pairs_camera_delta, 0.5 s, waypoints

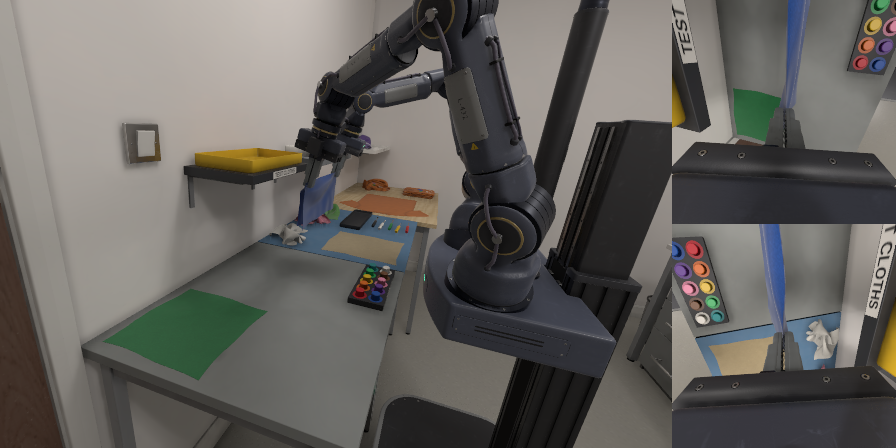R -1 -162 980, -32 88 36, -90 -40 19, 2. L -67 -106 788, -31 88 36, 90 40 -19, 2. Base. Camera 480, 8 -95 -31

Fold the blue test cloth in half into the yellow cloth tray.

R: position x=+8 y=-98 z=-21 rotation rx=+3.0 ry=-2.4 rz=+8.3 grip=+1 | L: position x=+8 y=-98 z=-21 rotation rx=+2.6 ry=-2.5 rz=+8.6 grip=-1 | base forward=+0 left=+0 turn_left=+0.0
